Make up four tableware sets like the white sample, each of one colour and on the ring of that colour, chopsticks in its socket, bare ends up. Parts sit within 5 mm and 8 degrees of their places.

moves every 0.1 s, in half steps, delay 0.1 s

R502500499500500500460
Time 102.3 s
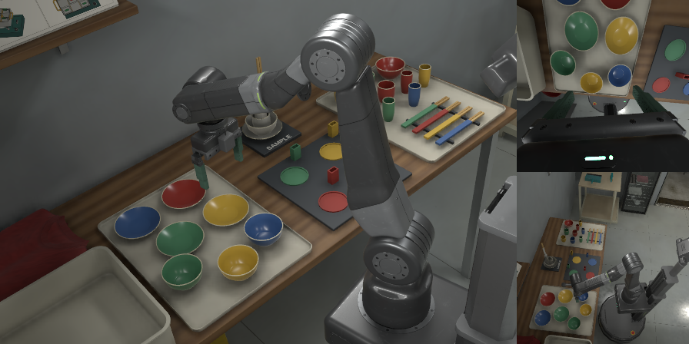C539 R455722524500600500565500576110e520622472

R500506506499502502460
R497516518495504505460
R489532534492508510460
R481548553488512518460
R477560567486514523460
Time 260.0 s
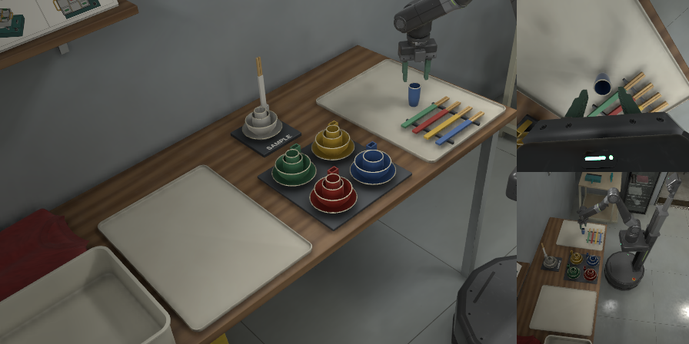C539 R601763672500600500600500500056e634641612

R499498498
hold
hold
R502516499
R502532499
R501540498
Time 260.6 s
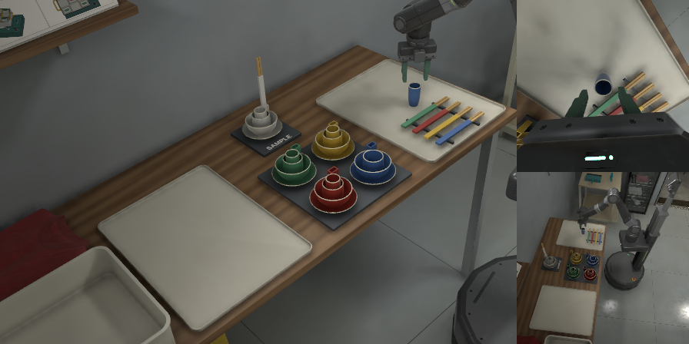C539 R601766672500600500600500500056e632643614

R501536498
R501520498
hold
hold
R499498498500500500472
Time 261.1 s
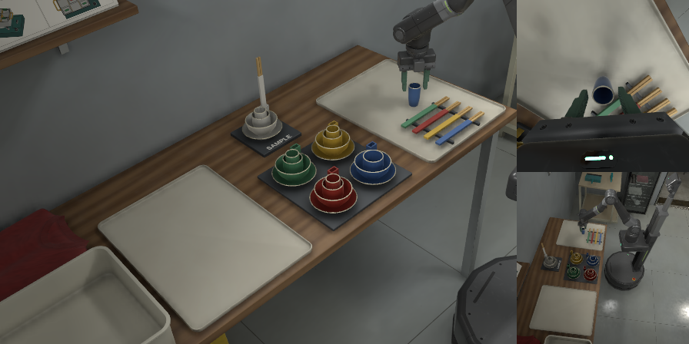C539 R601772672500600500600500500056e631645616

hold
hold
hold
hold
R502500499
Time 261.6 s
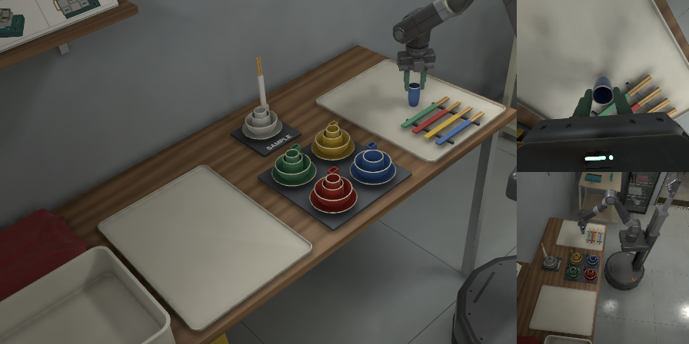C539 R600772672500600500600500500038e630645616

R502496499
R502484499
R498470494
R488462472
R475464447
R460468424
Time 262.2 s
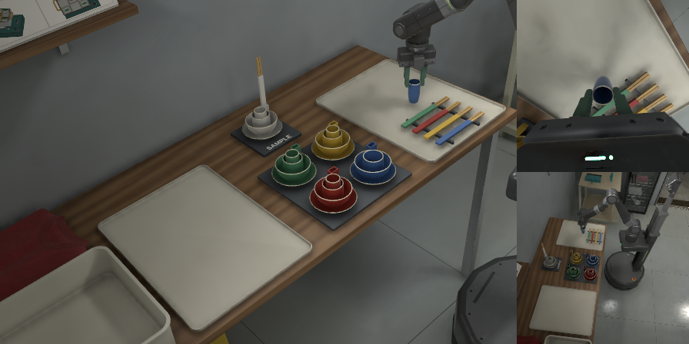C539 R598765666500600500600500500038e632641610

R453472411
R451476406
R453478405
R453478405
R452476408
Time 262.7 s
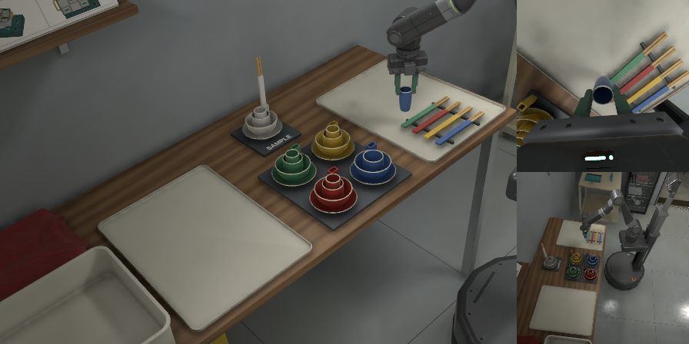C539 R586759644500600501600500500038e630635594

R452476408
R451478406
R451478406
R454478407
R454478407
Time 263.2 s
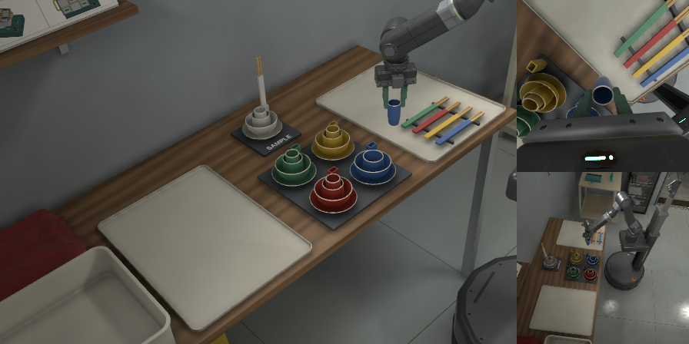C539 R572753619501600501600499500038e629632580

R452476408
R452476408
R454478407
R457484410
R460492422
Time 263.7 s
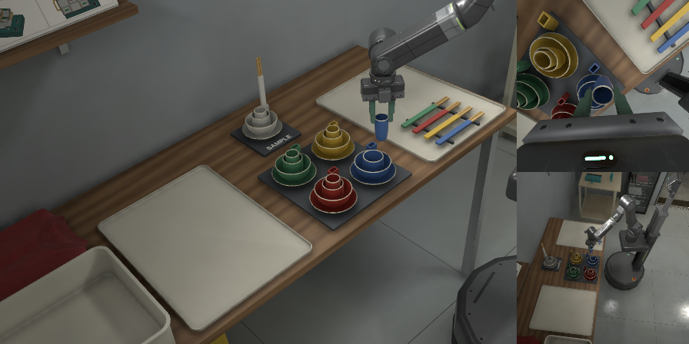C539 R559748593500600501600500500038e627632568

R473506447
R486516473
R497512490
R501502498
hold
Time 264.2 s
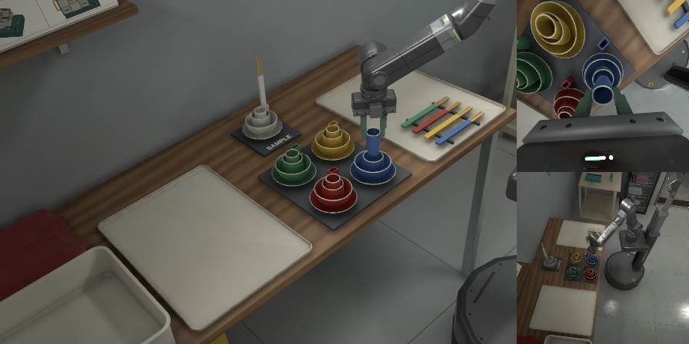C539 R553749583500600500600500500038e624634565

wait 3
R505498503
hold
R505498503
hold
hold
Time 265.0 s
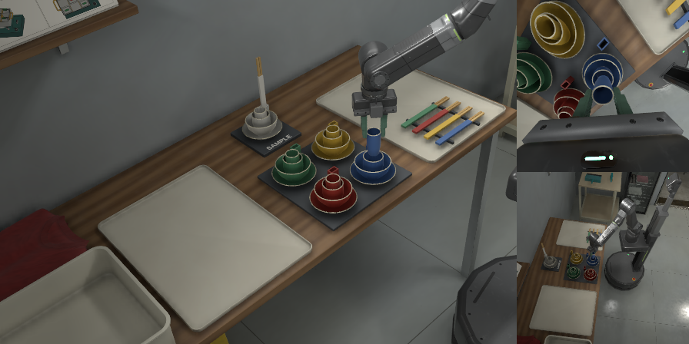C539 R553749584500600500600500500038e624633565

R504510499
R504524499
R502544499
R502558499
R502556499
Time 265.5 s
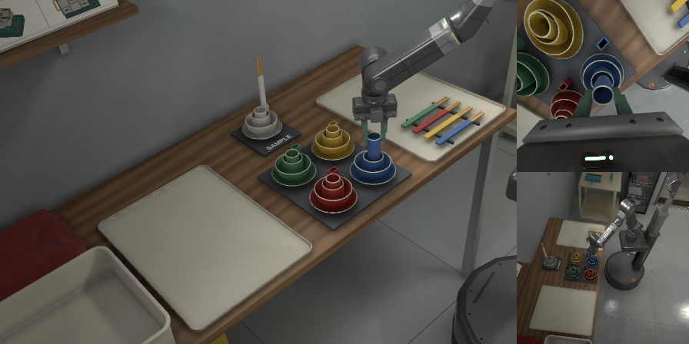C539 R554757583500600500600500500038e619637565

R502544499
R502528501
R502516501
R502506499
hold
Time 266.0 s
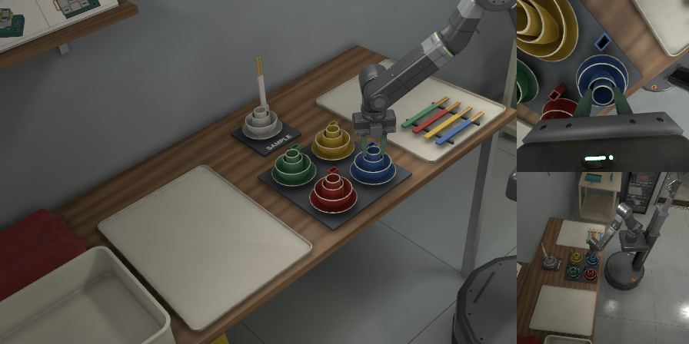C539 R553766583500600500600500500038e614640565

hold
R504498501
R504498501498500501513
hold
hold
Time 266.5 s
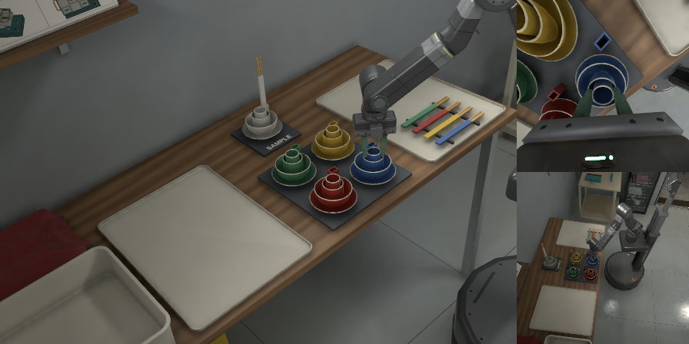C539 R554766583500600499600500500038e614640565

hold
hold
hold
R502496501
R502484501
R504470501
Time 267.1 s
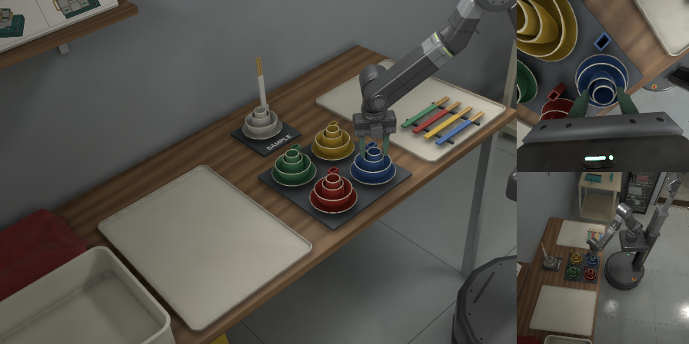C539 R554766583500600499600500500051e615639565

R513464509499504502500
R528468519495508504480
R549486536487514506500
R568504552482520509500
R577514560480524510500
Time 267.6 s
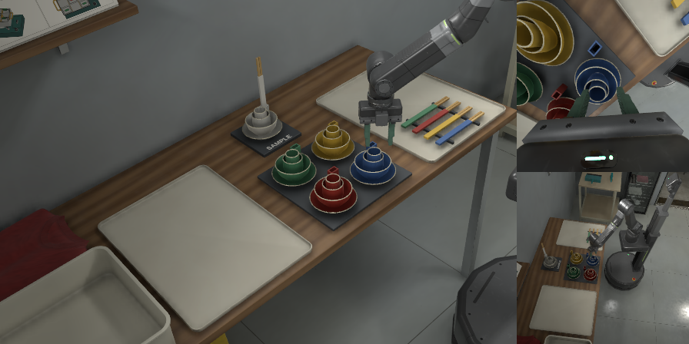C539 R561760589496600493600503492036e624634571

R579518559478526510500
R577518560476526511500
R577518560476526511500
R574518558478528510500
R574516556478528510500
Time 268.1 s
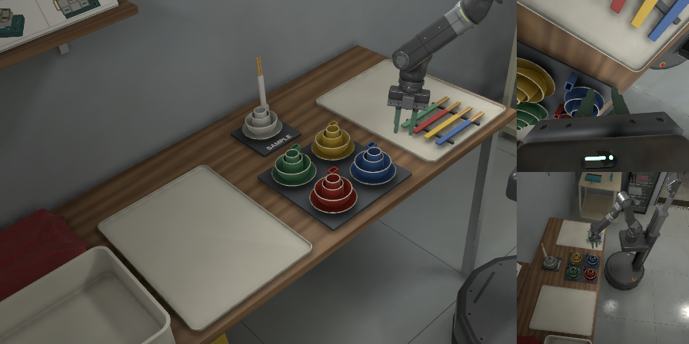C539 R584765607480594473593509463031e632632588

R574516556478526510500
R574516558476526511500
R574516558476526511500
R572516559478526510500
R575516560478526510500
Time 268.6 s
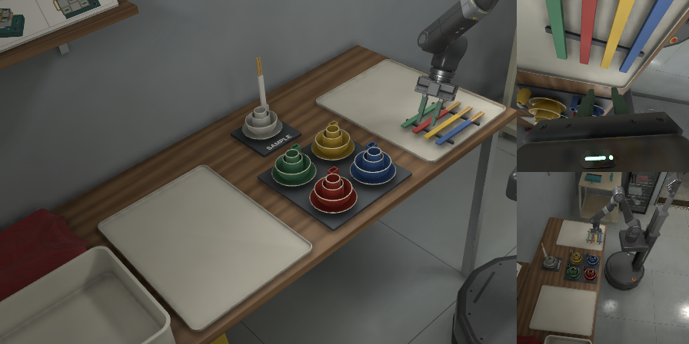C539 R601769621464585461581508442031e641636609

R575516560478526510500
R572516559478524510500
R567516554482522509500
R553512541487516506500
R534506526490510503500
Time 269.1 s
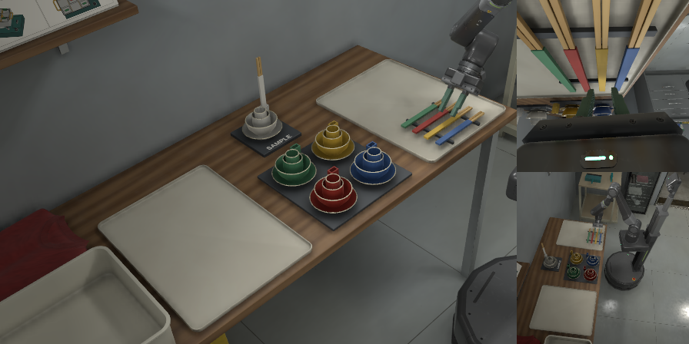C539 R620774637447572456565502424031e654644630

R515502510
R504500501500502500500
hold
hold
hold
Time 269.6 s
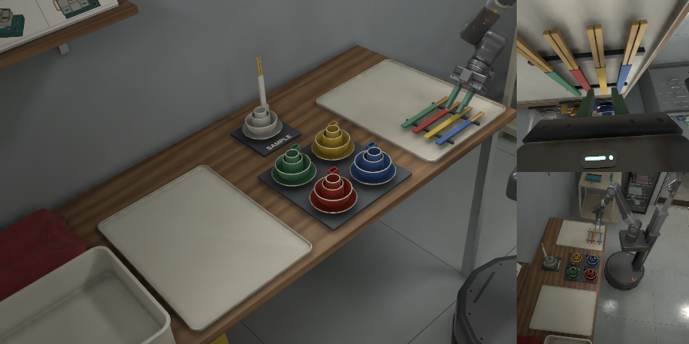C539 R623775640445571456563500422031e656645632

hold
R499500496
R496500495
hold
hold
hold
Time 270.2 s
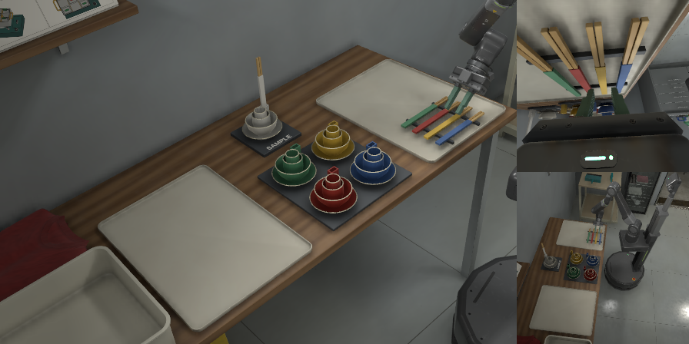C539 R623775639445571456563500422031e656645631

R499508498
R499520496
R499534496
R501542496
R501538498
R499526498
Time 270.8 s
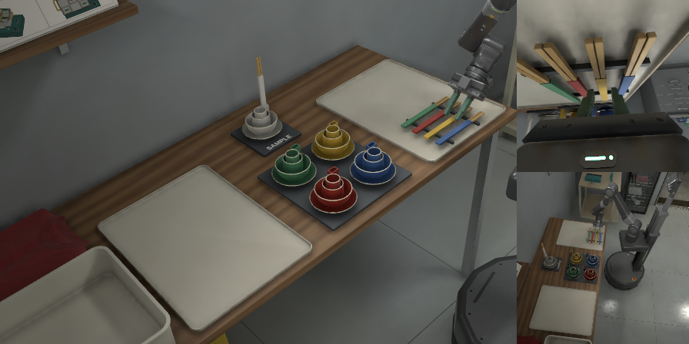C539 R623783639445571456563500422031e654652638

R499512498
hold
hold
R501498498500500500477
hold
hold
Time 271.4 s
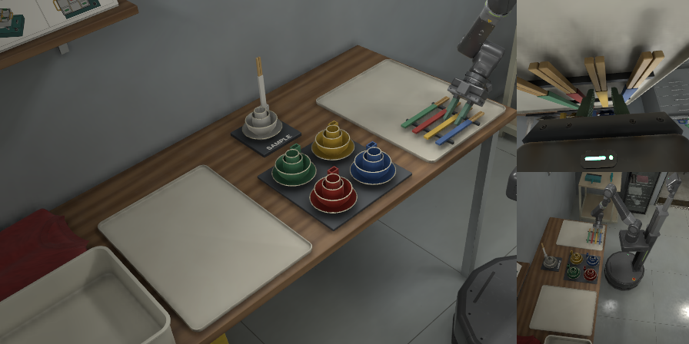C539 R623785639445571456563500422031e653653639

hold
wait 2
R499496498
R499484498
R497470497502498499500
R482462497510492499500
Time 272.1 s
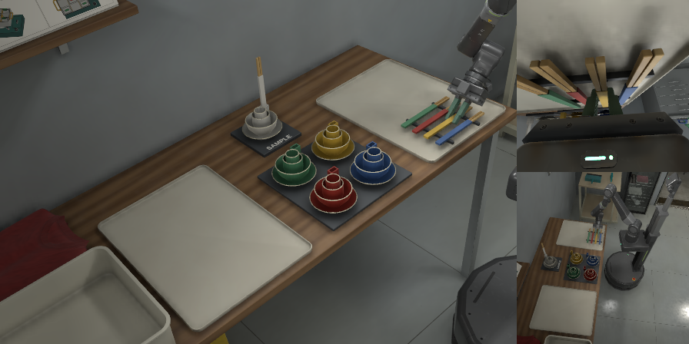C539 R623783639445571456563500422017e654651636

R465462495520486499500
R453466494526482497500
R446470494531480498500
R443472495531478498500
R443474497531480498500
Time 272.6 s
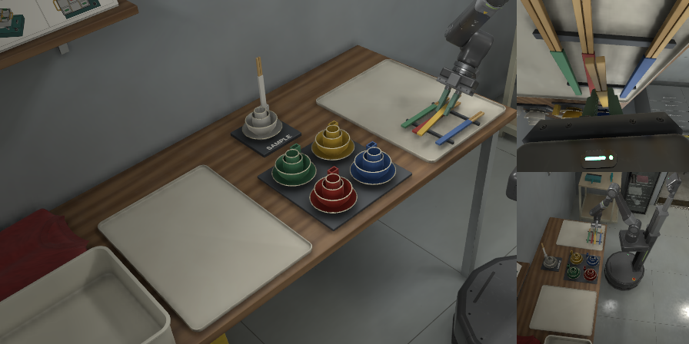C539 R611774639453581464574514434017e646640620

R445476496531480498500
R447476496531478498500
R448476498531478498500
R448476498531480498500
R448476498531480498500
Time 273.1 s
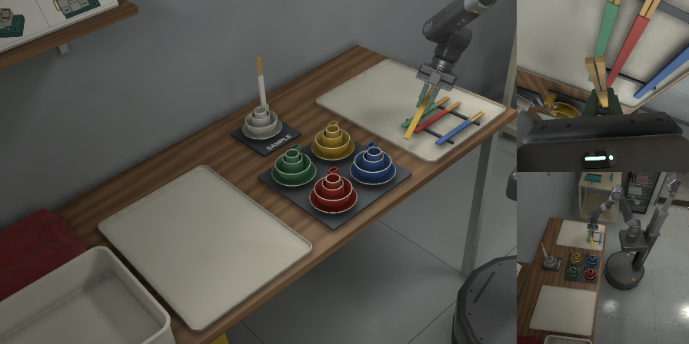C539 R595767638462591482587528459017e640634605

R449476497531480498500
R449476497531480498500
R449474497531478498500
R448474500531478498500
R448476500531480498500
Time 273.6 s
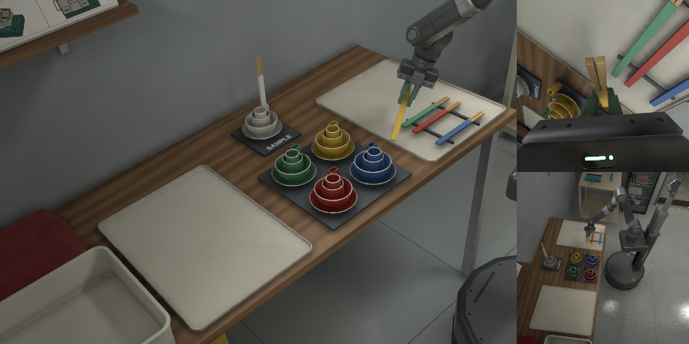C539 R582762638466594499593534484017e636632594

R450476499531480498500
R450474499531480498500
R450474499531480498500
R450476499529480498500
R452476499529480498500
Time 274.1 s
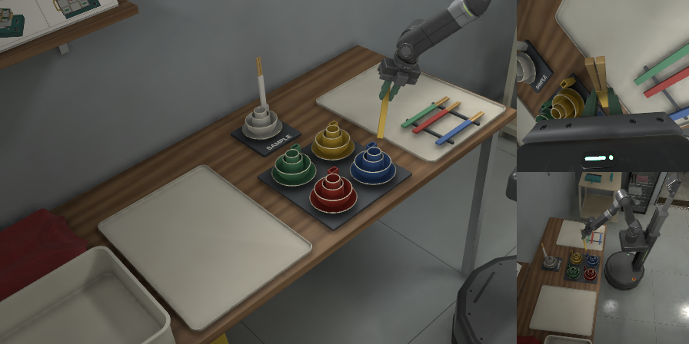C539 R568755638467593519594531511017e632632586

R454476498526482497500
R456476498524482497500
R456478500525482499500
R456478500525482499500
R456476500524484497500
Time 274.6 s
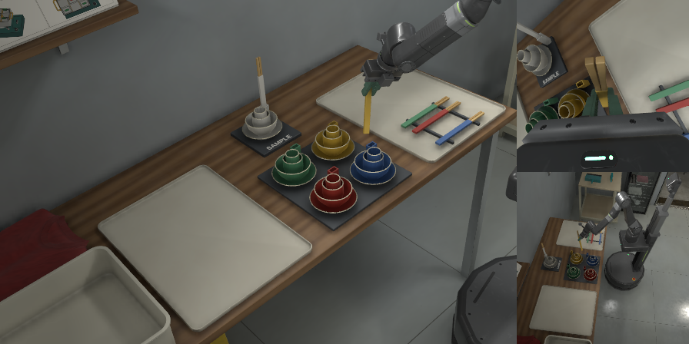C539 R555749638465587535591524534017e628633583

R454474498526482497500
R449472497527480499500
R445470496527480499500
R441470498529480498500
R441474498529480498500
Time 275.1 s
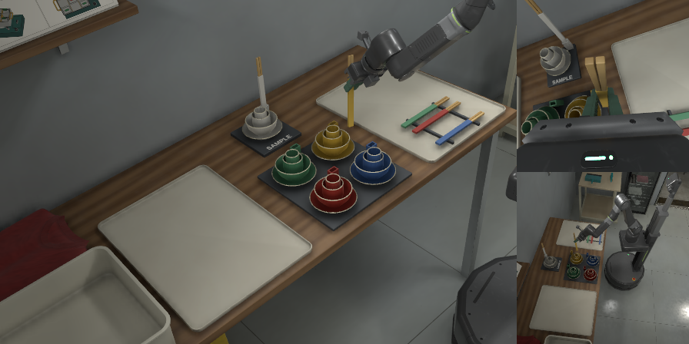C539 R540742637460578548584510553017e624635581

R445480496525482499500
R462498498516488500500
R479510498508494500500
R494508500
R500502500
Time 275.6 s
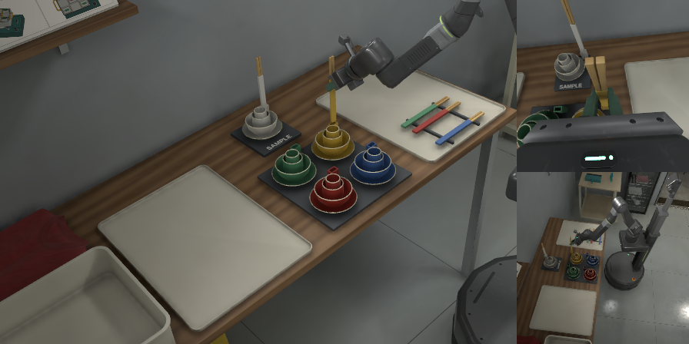C539 R529741637455570556578500563017e618639582

hold
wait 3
R504496501
R505496503
hold
hold
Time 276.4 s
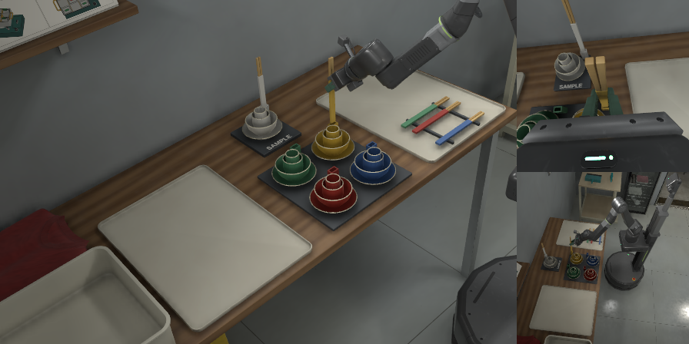C539 R530741637455570555577500563017e619639582

hold
R504500499
R504502501
R502506501
R502508501
R502508499
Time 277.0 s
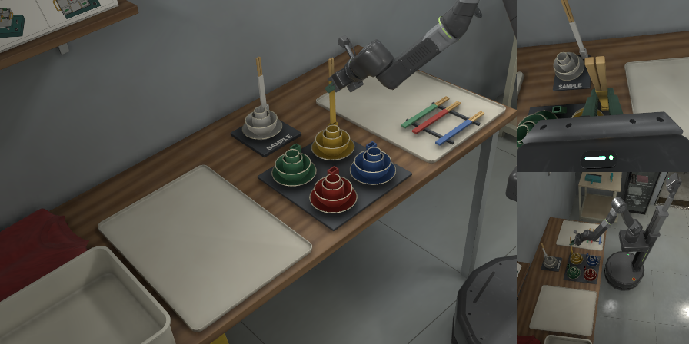C539 R530743637455570555577500563017e618639583

R502508499
R502510499
R504510501
R504510501
R502510499
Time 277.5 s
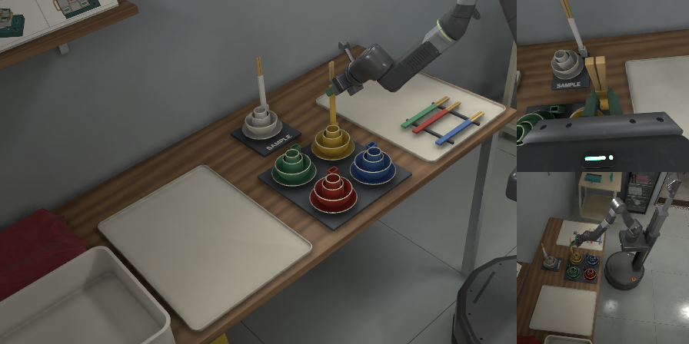C539 R530746637455570555578500563017e617641584

R502510499
R502508499
R502508499
R502510499
R502510499
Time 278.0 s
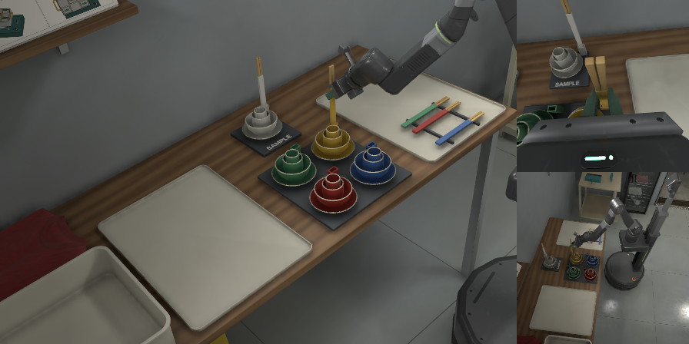C539 R530749637455570555578500563017e615642585

R502510499
R502510499
R502508499
R502508499
R502508499
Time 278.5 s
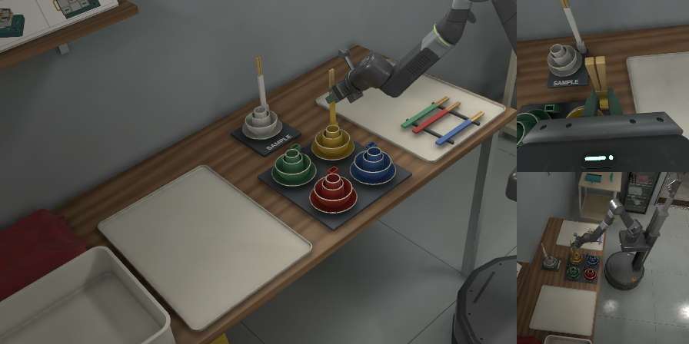C539 R530752637455570555578500563017e614644586

R504510501
R504510501
R502508499
hold
hold
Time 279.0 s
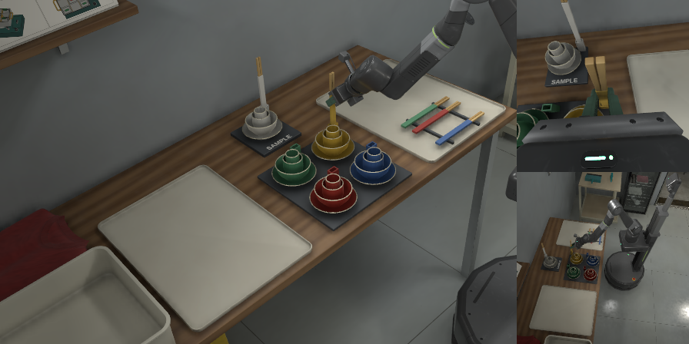C539 R530754637455570555578500563017e613645587

hold
R502498499498500501519
hold
hold
hold
hold
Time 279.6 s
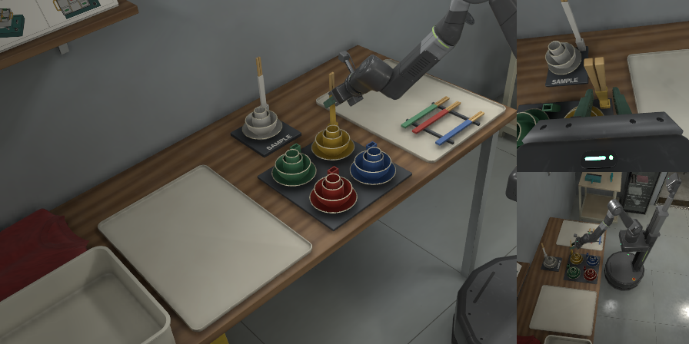C539 R530754637455570555577501563036e613645587

hold
R509494493
R518486483
R529472469
R537458461
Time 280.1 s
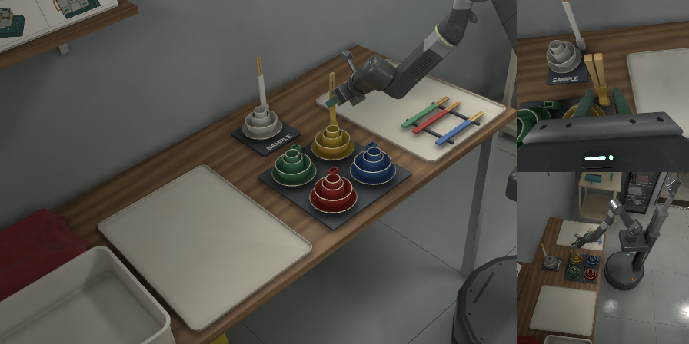C539 R533751634455570555578501563036e616641585

R538458467498502499495
R534466488492508500500
R531480508484512502500
R536490519478514502500
R541498522476516503500
